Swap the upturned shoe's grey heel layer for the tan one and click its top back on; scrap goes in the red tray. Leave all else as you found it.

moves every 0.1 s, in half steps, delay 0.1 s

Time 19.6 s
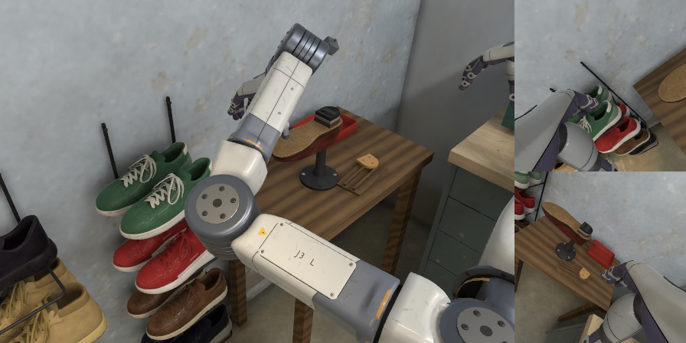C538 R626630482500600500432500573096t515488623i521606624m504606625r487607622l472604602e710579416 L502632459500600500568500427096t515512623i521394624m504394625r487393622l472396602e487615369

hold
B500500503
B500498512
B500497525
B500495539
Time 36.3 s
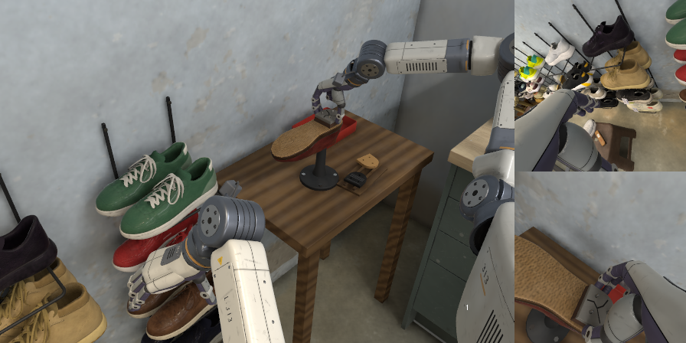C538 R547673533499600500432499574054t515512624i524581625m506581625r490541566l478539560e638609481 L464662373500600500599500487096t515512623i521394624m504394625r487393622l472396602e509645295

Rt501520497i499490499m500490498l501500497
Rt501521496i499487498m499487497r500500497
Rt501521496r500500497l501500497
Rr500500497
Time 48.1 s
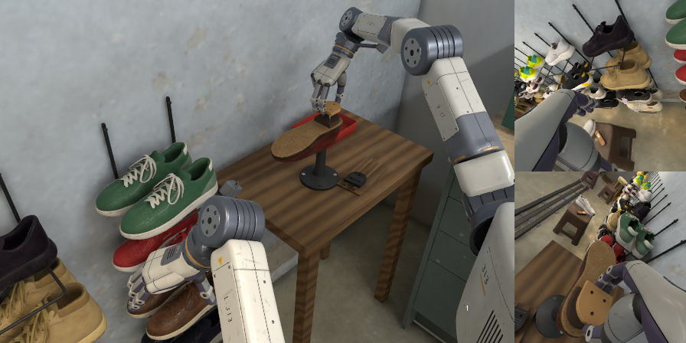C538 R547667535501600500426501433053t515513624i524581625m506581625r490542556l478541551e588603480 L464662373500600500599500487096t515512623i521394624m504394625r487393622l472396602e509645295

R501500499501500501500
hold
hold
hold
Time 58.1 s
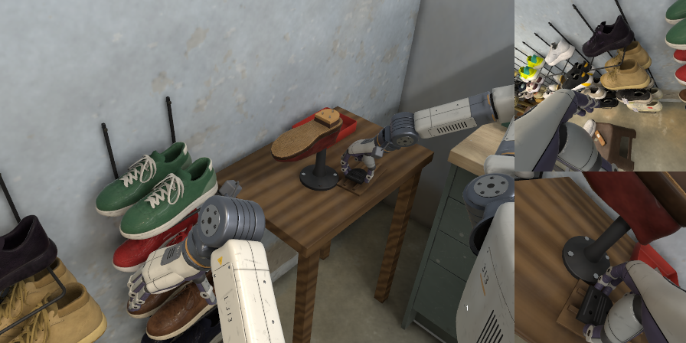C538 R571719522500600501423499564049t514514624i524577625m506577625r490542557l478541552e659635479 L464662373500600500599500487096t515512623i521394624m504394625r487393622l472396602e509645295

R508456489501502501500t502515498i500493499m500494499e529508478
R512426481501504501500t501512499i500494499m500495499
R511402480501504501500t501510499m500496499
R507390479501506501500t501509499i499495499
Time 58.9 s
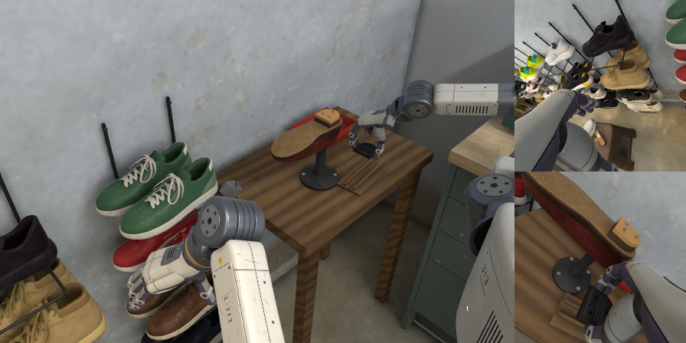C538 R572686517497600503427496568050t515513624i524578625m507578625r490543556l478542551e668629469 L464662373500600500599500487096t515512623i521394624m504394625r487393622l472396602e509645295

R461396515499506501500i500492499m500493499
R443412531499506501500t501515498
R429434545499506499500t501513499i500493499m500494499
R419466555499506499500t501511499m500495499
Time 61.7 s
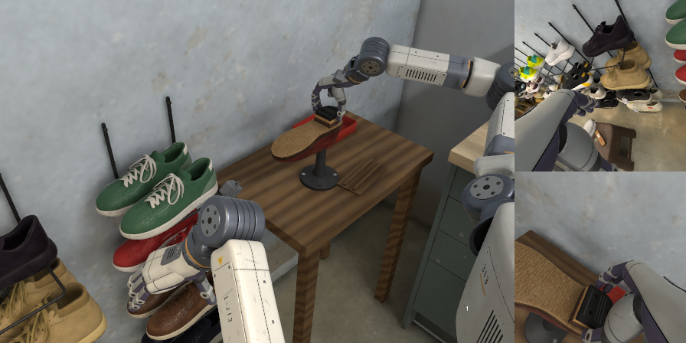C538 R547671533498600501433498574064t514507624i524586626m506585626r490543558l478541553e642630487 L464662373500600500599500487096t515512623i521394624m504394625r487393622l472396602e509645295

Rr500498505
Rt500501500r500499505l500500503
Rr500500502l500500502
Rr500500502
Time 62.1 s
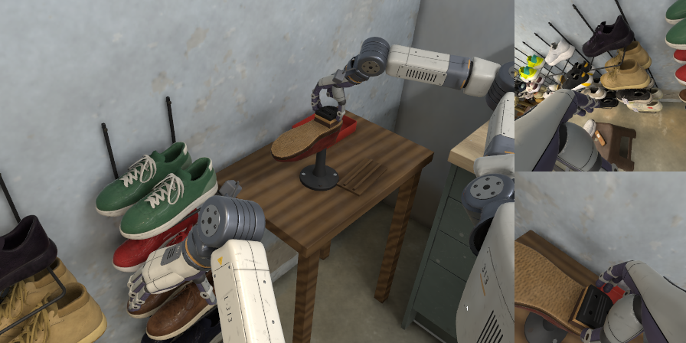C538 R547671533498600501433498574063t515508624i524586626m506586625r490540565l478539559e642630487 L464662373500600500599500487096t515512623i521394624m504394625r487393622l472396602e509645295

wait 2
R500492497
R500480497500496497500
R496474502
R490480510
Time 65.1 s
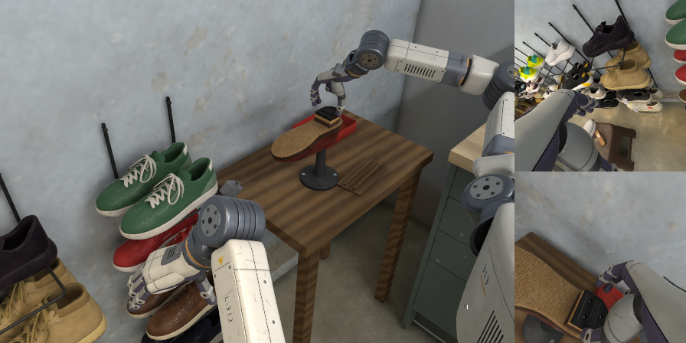C538 R546667533499600501432498573063t515508624i524586626m506586625r490540566l479539559e641630488 L464662373500600500599500487096t515512623i521394624m504394625r487393622l472396602e509645295

R500518500
hold
hold
Rt500502500m500499500
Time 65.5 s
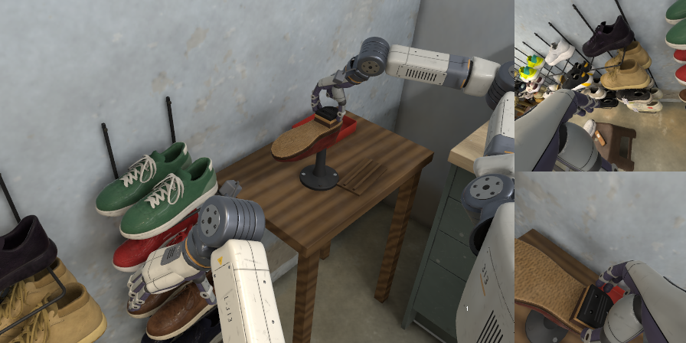C538 R547671533499600501432499573063t515507624i524586626m506586625r490540566l479539559e642630487 L464662373500600500599500487096t515512623i521394624m504394625r487393622l472396602e509645295

Rt500505500i500491499m500495500
Rt500505500
Rt500505500i500496500m500495500
Rt500504500i500501500m500496500
Rt500505500i499497500m500498500
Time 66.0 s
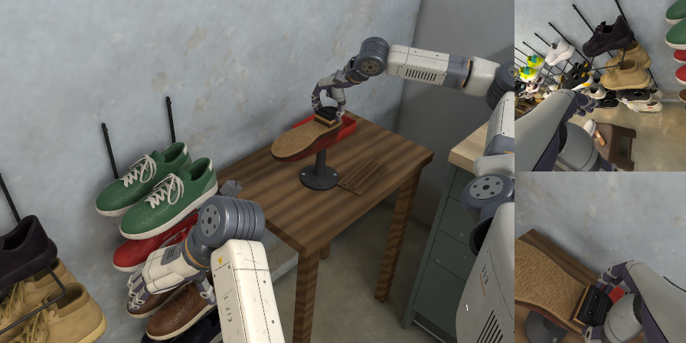C538 R547671533499600501432499573054t515512624i524581625m506581625r490540566l479539559e642630487 L464662373500600500599500487096t515512623i521394624m504394625r487393622l472396602e509645295

Rt500513499i499492499m500495499r500500497l500500498
Rt501521497i499488499m500491498l501500497
Rt501521497i499488499m500490498r500500497
Rt501522496i499487498m500489497r500500497l501501498
R500496500m500489498r500500497l501500498
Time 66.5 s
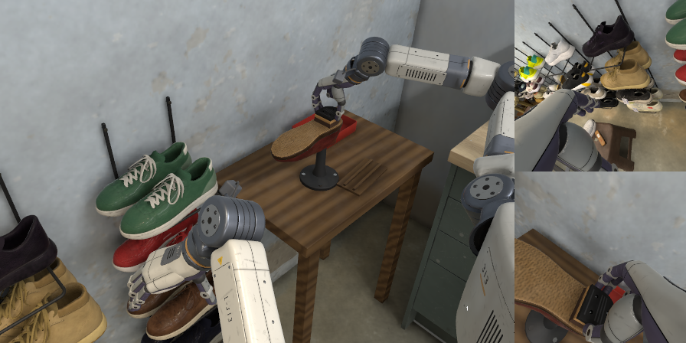C538 R547671533499600501432499573051t515514624i524579625m506580625r490540562l479540556e642630487 L464662373500600500599500487096t515512623i521394624m504394625r487393622l472396602e509645295

Rr500500497l500500498
Rr500500497l500500498
hold
Rr500501497l500501498
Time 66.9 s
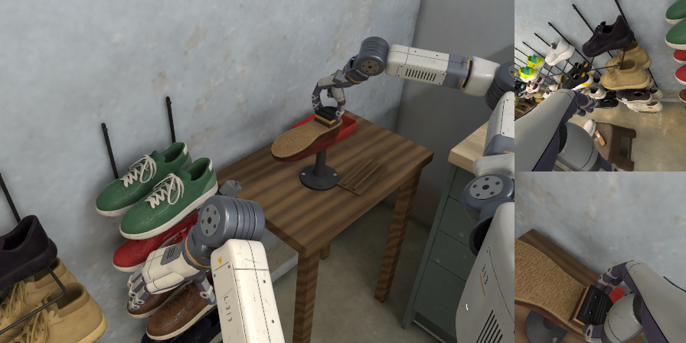C538 R547671533499600501432499573051t515514624i524579625m506579625r490540559l479540553e642630487 L464662373500600500599500487096t515512623i521394624m504394625r487393622l472396602e509645295

hold
Rt501516498i499491499m500493498r500500499
Rt500505500i500498500m500498500r500499501l500500501
Rt500499500i500501500m500501500
Rt500497500i500503500m500503500r500500501l500499501
Rt500496500i500504500m500505500
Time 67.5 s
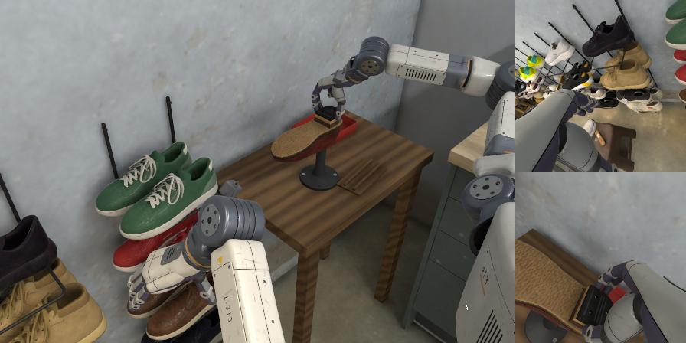C538 R547671533499600501432499573054t515512625i524581625m506581626r491540558l478540553e642630487 L464662373500600500599500487096t515512623i521394624m504394625r487393622l472396602e509645295

hold
Rr500500502l500500502
Ri500501500l501499504
R500498500t500493500i500508500m500507500r499501504
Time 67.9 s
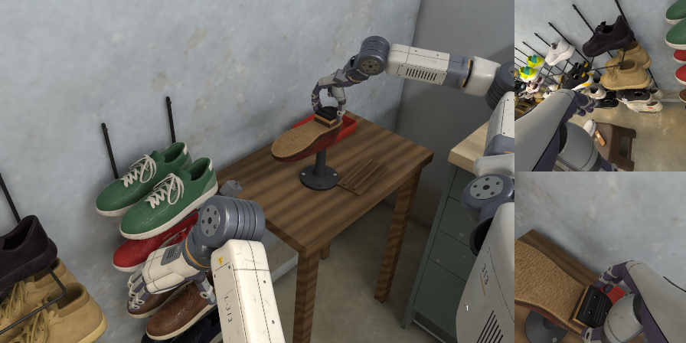C538 R547670533499600501432499573061t515508625i524584625m506585626r491540560l478539555e642630487 L464662373500600500599500487096t515512623i521394624m504394625r487393622l472396602e509645295

R501482499t500491500i500510500m500509500r500500504l500500504
R500468497t500494500i500506500m500506500r500501503l500500502
R503460491t500491500i500509500m500509500r500500502l500500502
R508460483r500500502e504502498
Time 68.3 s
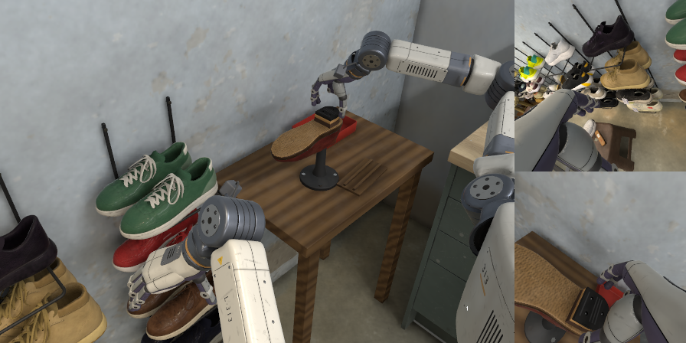C538 R547665532499600501432499573080t515499625i524594626m506594626r490541564l479539559e642629488 L464662373500600500599500487096t515512623i521394624m504394625r487393622l472396602e509645295

R518454467
R526450450
R533444437
R533446434
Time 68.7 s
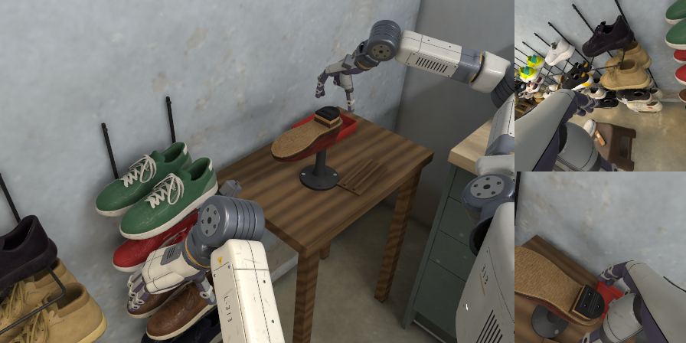C538 R550657525499600501432498573090t515494625i524600625m506599626r490540566l479539559e645628486 L464662373500600500599500487096t515512623i521394624m504394625r487393622l472396602e509645295

R526456447
R519468463
R510484481
hold
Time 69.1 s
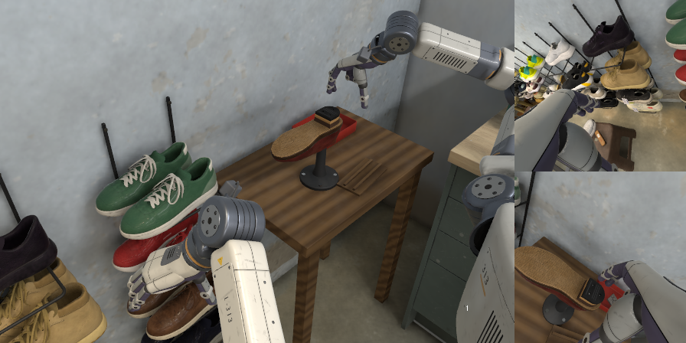C538 R556648515499600502432498573090t515494625i524600625m506599626r490540566l479539559e651625482 L464662373500600500599500487096t515512623i521394624m504394625r487393622l472396602e509645295

hold
R500502500
hold
hold
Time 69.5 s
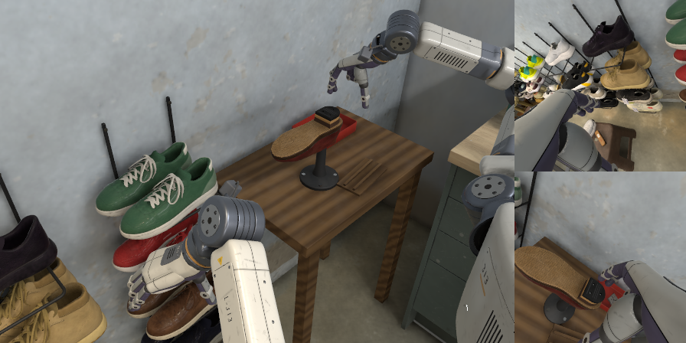C538 R556648515499600501432499573090t515494625i524600625m506599626r490540566l479539559e651625482 L464662373500600500599500487096t515512623i521394624m504394625r487393622l472396602e509645295

hold
hold
hold
hold
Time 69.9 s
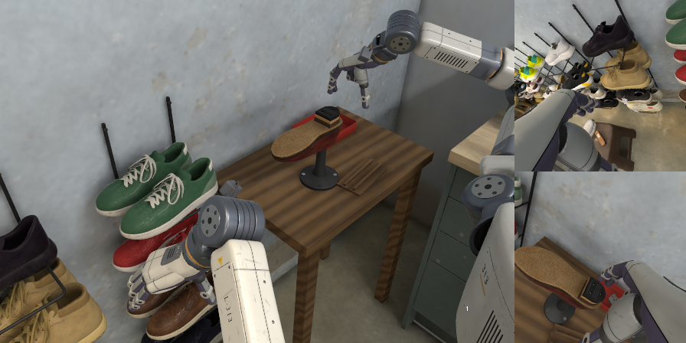C538 R556648515499600501432499573090t515494625i524600625m506599626r490540566l479539559e651625482 L464662373500600500599500487096t515512623i521394624m504394625r487393622l472396602e509645295

hold
hold
hold
hold
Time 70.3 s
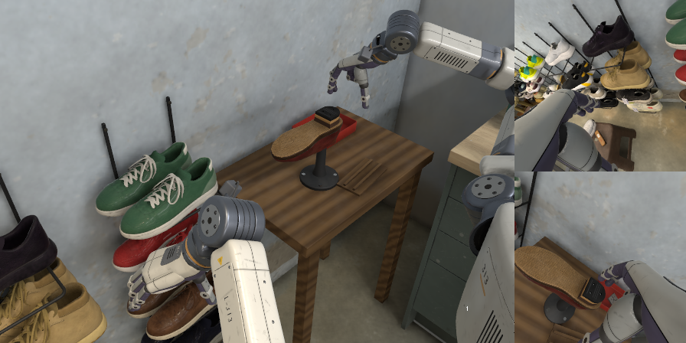C538 R556648515499600501432499573090t515494625i524600625m506599626r490540566l479539559e651625482 L464662373500600500599500487096t515512623i521394624m504394625r487393622l472396602e509645295

done
